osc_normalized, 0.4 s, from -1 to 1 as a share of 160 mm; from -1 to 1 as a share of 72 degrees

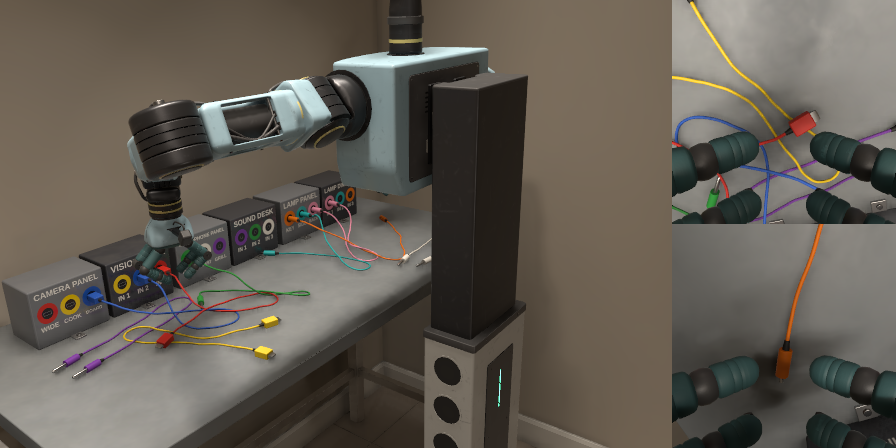R 419 -449 86, 0 1 -100, 34 94 1, 24, tips 19 -20 109, 19 21 109, -19 20 109, -19 -20 109. L 327 367 141, 0 0 -100, 26 97 0, 25, tips 19 21 109, 19 -20 109, -19 -20 109, -19 20 109. Base. Camera -643 1021 641, 62 -71 -33, -77 -64 -4

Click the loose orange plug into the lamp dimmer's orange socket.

[0.015, 0.010, -0.390, -0.005, -0.001, -0.091, 0.56, 0.000, 0.000, 0.000, 0.000, 0.000, 0.000, 0.000, 0.000, 0.000, 0.000, 0.000, 0.000, 0.000, 0.000, 0.000, 0.000, 0.000, 0.000, 0.56, 0.000, 0.000, 0.000, 0.000, 0.000, 0.000, 0.000, 0.000, 0.000, 0.000, 0.000, 0.000, 0.000, 0.000, 0.000]
